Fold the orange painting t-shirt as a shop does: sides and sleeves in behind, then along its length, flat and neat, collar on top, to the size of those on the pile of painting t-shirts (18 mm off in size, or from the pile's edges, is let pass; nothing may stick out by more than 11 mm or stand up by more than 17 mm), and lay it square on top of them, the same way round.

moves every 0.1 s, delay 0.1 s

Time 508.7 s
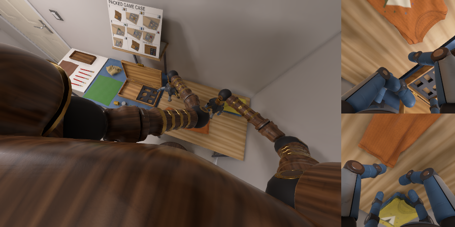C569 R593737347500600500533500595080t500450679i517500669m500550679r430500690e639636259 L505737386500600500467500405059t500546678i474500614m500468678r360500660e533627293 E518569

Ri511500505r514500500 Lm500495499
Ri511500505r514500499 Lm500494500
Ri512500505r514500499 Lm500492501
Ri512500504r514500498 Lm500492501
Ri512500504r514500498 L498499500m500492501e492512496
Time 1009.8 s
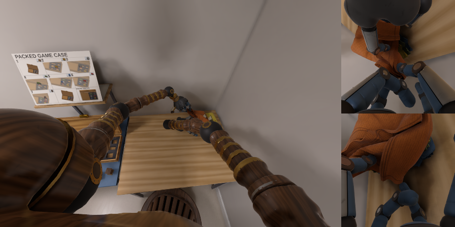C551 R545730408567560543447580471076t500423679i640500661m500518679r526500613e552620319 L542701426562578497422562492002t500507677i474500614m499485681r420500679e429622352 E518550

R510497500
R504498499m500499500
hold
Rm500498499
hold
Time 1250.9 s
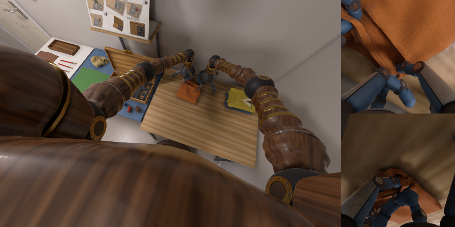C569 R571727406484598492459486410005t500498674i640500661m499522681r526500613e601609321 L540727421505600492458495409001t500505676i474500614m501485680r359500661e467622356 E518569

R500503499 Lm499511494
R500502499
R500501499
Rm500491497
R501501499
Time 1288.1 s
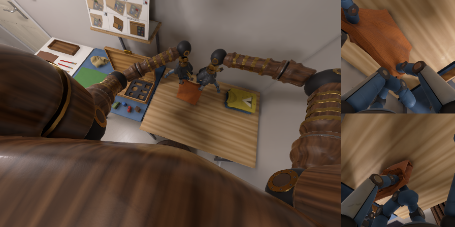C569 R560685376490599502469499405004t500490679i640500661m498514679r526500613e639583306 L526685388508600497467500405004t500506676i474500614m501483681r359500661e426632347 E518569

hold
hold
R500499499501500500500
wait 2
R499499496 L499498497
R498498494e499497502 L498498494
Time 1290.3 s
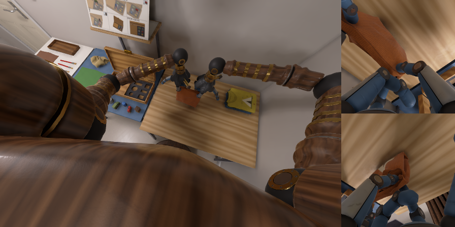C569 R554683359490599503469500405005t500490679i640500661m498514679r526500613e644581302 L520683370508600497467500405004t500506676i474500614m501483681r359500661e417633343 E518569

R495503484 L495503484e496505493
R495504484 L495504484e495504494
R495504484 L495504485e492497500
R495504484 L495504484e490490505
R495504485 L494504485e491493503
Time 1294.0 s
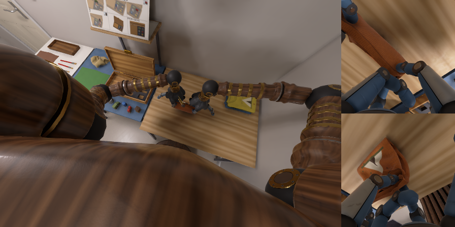C569 R546695335490599503469499405005t500490679i640500661m498514679r526500613e645592297 L512695346508600497467500405004t500506676i474500614m501483681r359500661e405638331 E518569

R498503493 L498503493
R498504493 L498504493
R498505492 L498505493
R498505492 L498505493
R497506492 L497506492
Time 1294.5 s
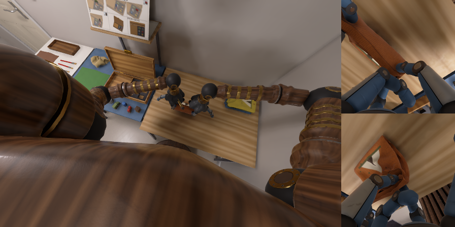C569 R546698331490599503469499405005t500490679i640500661m498514679r526500613e645593297 L511697343508600497467500405004t500506676i474500614m501483681r359500661e404639329 E518569

R497506491 L497506491
R497507490 L497507490e497500498
R498508490 L497508490
R497508490 L497508490
R497509490 L497508491
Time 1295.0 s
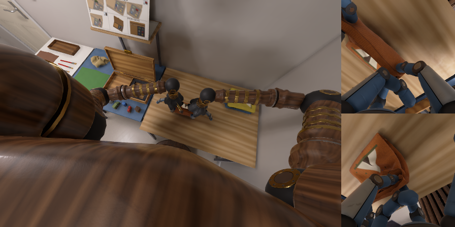C569 R544702327490599503469499405005t500490679i640500661m498514679r526500613e645597296 L510702338508600497467500405004t500506676i474500614m501483681r359500661e402640327 E518569

R497510490 L496509490
R497509490 L496510490
R497509490 L497510490
R498510490 L497510490
R498510491 L497510491
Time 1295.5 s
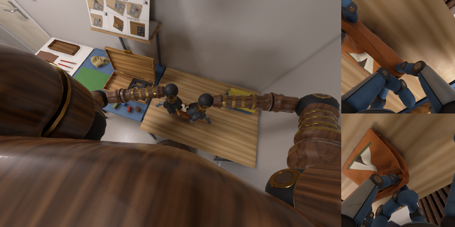C569 R542707322490599503469499405005t500490679i640500661m498514679r526500613e644601294 L508707334508600497467500405004t500506676i474500614m501483681r359500661e400641324 E518569

R497510491 L497510491
R497510491 L497509491
R498509491 L497509492
R498509492 L498509493
R498509493 L498509493
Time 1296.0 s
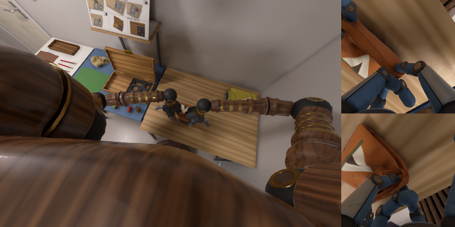C569 R541713318490599503469499405005t500490679i640500661m498514679r526500613e643606293 L507713330508600497467500405004t500506676i474500614m501483681r359500661e398642321 E518569

R498508494 L498508494
R498507494 L498508494
R499507495 L499507494
R499506495 L499506495
R499505496 L499505496
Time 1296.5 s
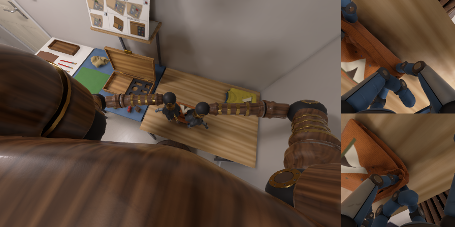C569 R540718315490599503469499405005t500490679i640500661m498514679r526500613e641609292 L506718327508600497467500405004t500506676i474500614m501483681r359500661e397643319 E518569

R499504497 L499504497
R500502498
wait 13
Lr501500500
Lr506500504
Lr511500508
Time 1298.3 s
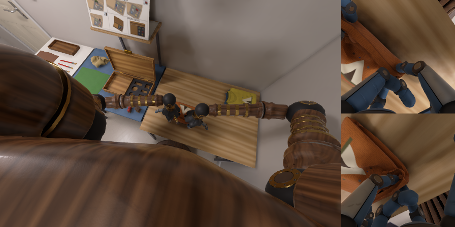C569 R540719314490599503469499405005t500490679i640500661m498514679r526500613e641610291 L506719326508600497467500405004t500506676i474500614m501483681r360500661e397643319 E518569

Lr512500508
Lr512500507
Lr512500507
Lr512500506
Lr512500506
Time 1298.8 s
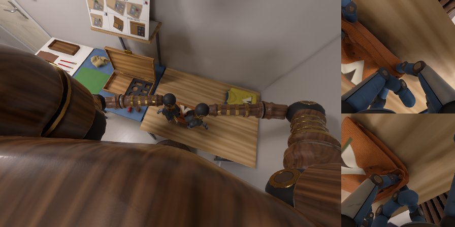C569 R540719314490599503469499405005t500490679i640500661m498514679r526500613e641610291 L506719326508600497467500405004t500506676i474500614m501483681r376500671e397643319 E518569

Lr513500505
Lr513500505
Lr512500504
Lr510500503
Lr507500502
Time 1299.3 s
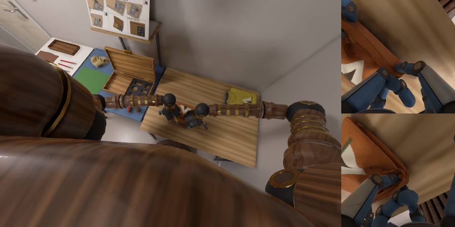C569 R540719314490599503469499405005t500490679i640500661m498514679r526500613e641610291 L506719326508600497467500405004t500506676i474500614m501483681r395500679e397643319 E518569

Lt500497498r506500501
R500498499 L499498499t500497499
R499496499 L499496499r504500500
R499495500 L500495500m499511494r504500500
R500494502 L500494502m499511494
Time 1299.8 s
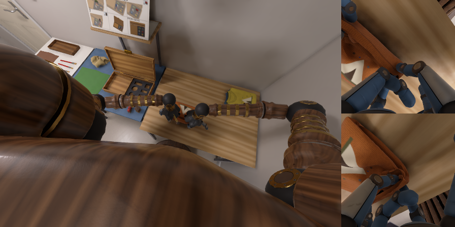C569 R540719314490599503469499405005t500490679i640500661m498514679r526500613e641610291 L505718326508600497467500405003t500507677i474500614m501485680r404500681e397643319 E518569

R501493502 L501493502r504500500
R502492502 L501493502
R502492502 L502492502r504500500
R501491503 L502490503r503500499
R501490503 L502490504r503500499
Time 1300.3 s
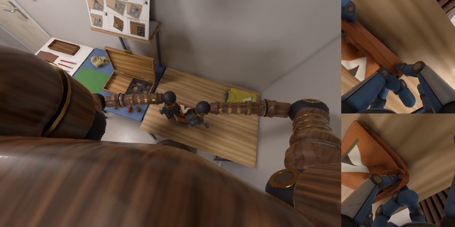C569 R541715316490599503469499405005t500490679i640500661m498514679r526500613e642608292 L506715327508600497467500405002t500507677i474500614m501485680r409500681e397642320 E518569

R501489504 L501490504r503500499
R502489504 L502489504r504500499
R503489505 L502488505r505500499
R503488505 L502488505r505500499
R502487505 L502488505r504500499
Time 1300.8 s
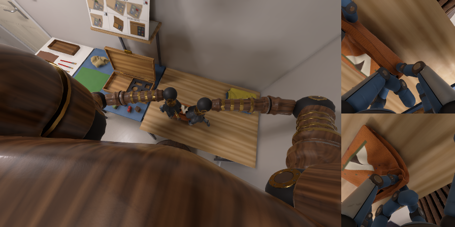C569 R542709319490599503469500405005t500490679i640500661m498514679r526500613e643604293 L507709330508600497467500405002t500507677i474500614m501485680r416500679e398642322 E518569

R502487506 L502487505
R502487507 L503487507
R502487507 L503487507
R503487508 L502487508
R503487508 L503486508
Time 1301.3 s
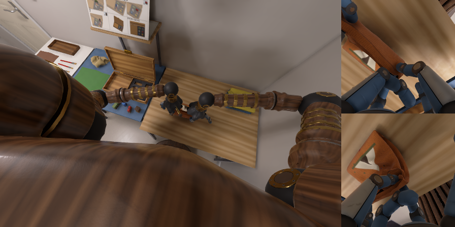C569 R543702322490599503469499405004t500490678i640500661m498514679r526500613e644599295 L508702334508600497467499405002t500507677i474500614m501485680r420500679e400641324 E518569

R503486508 L503486508
R503486508 L503486508
R503486509 L503487509
R503486509 L503487509
R503487509 L503486509
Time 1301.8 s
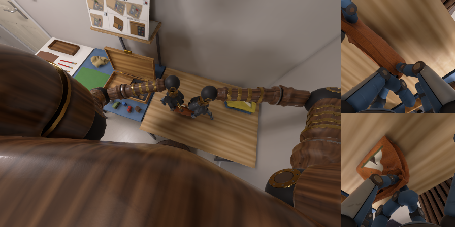C569 R544695328490599503469500405004t500490678i640500661m498514679r526500613e646593296 L510695339508600497467499405002t500507677i474500614m501485680r420500679e403640328 E518569

R503487509 L504486508
R504486508 L504487508e506494511
R504486508 L503487508e503487518
R503487508 L503486508e501479523
R503487508500501500500 L503487509e502481520
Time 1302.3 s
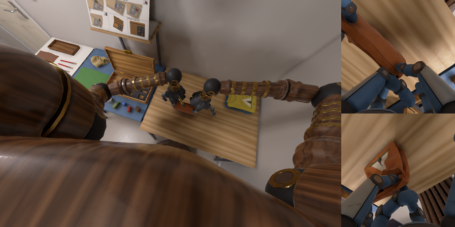C569 R546688333490599503469499405004t500490678i640500661m498514679r526500613e647587297 L512688344508600497467500405002t500507677i474500614m501485680r420500679e405636334 E518569

R503487507 L504487508
R503488506 L504488507500501500500
R503488506500501500500 L504488508
R503489507 L503489507500501500500
R503490506500501500500 L503489507
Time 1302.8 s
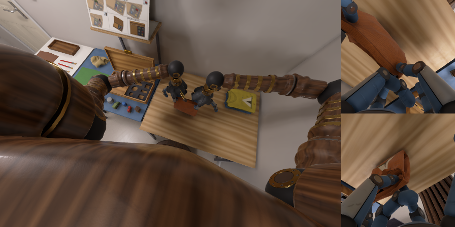C569 R548681337490599503467499406004t500490678i640500661m499514679r526500613e648583298 L514681349507600497467499406002t500507677i474500614m501485680r420500679e407630341 E518569

R503490506 L503490507500501500500e504490511
R503490506500501500500 L503490506e502485514
R502491504500501500500 L503491506501501499500e501483514
R502491504 L503492505e501484513
R502492504501501500500 L503492505500501500500e503487511
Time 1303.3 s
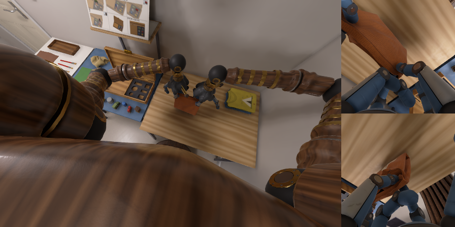C569 R550676341490599503466499406004t500490678i640500661m499514679r526500613e648580298 L516676353508600497465500406002t500507677i474500614m500485680r420500679e408624347 E518569

R502493504 L502492504
R502494503500501500500 L502493504500501500500
R502494502 L502495503
R501495502 L501495503
R501496502 L501496502
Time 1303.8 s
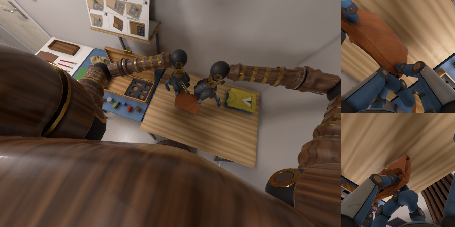C569 R551672343490599503464499407004t500490678i640500661m499514679r526500613e649577298 L517672356508600497463500407002t500507677i474500614m500485680r420500679e410619351 E518569

R500497500 L501497501
hold
hold
L499499499500501500500
hold
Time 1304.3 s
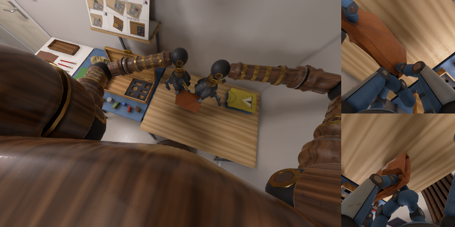C569 R551671344490599503464499407004t500490678i640500661m499514679r526500613e649577298 L518671357508600497464500407002t500507677i474500614m500485680r420500679e410619351 E518569

hold
hold
hold
hold
hold
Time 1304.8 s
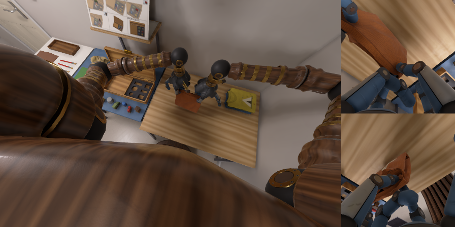C569 R551671344490599503464499407004t500490678i640500661m499514679r526500613e649577298 L518671357507600497463500407002t500507677i474500614m500485680r420500679e410619351 E518569

hold
hold
R500498499500501500500 L501498499
R500497500 L501497500
R501497500500501500500 L501497501500501500500
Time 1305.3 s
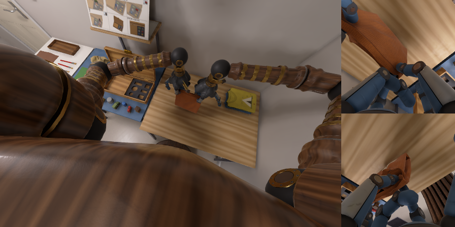C569 R551671344490599503464499407004t500490678i640500661m499514679r526500613e649577298 L518671357507600497463500407002t500507677i474500614m500485680r420500679e410619351 E518569

R502496500500501500500 L502497501500502500500
R502495500500502500500 L503496502500502500500
R502495501500502500500 L503495503500502500500
R502495501500502500500 L503494504500502500500
R503494502500503500500 L504494505500502500500
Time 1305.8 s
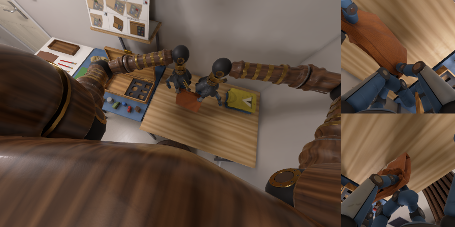C569 R552669345490599503461499408004t500490678i640500661m499514679r526500613e650576297 L519669359507600496460499408002t500507677i474500614m500485680r420500679e412617353 E518569

R503494502500503500500 L505494505500503500500
R503494502500503500500e500494501 L505494505500504500500
R504494502500504500500 L505493506501504500500
R504493502500504500500 L506493508501504499500
R504494502500504500500 L507494508500504499500
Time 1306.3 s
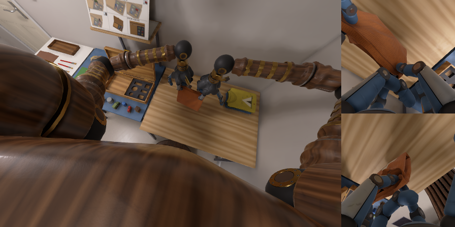C569 R554666347490599504455499411004t500490678i640500661m499514679r526500613e650573296 L522666362507600496454499411002t500507677i474500614m500485680r420500679e415614356 E518569

R504494503500505499500 L508494507500504500500
R505495503500505499500 L508495508500505500500
R505496503501505500500 L508496509500506500500
R505496504501506500500 L509496510500506500500e511489509
R505496504500507500500 L510496510501506500500
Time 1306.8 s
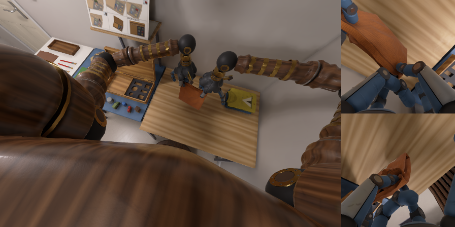C569 R557664349491599505447499415004t500490678i640500661m499514679r526500613e652572295 L526664368507600495446499416002t500507677i474500614m500485680r420500679e419611359 E518569

R506496504500507500500 L511496511501507500500
R506496504500507500500 L512496512500508500500
R506497504500508500500 L513496511500508499500
R507497504500508500500 L513497511500508499500
R507497504500508500500 L513497512501508500500
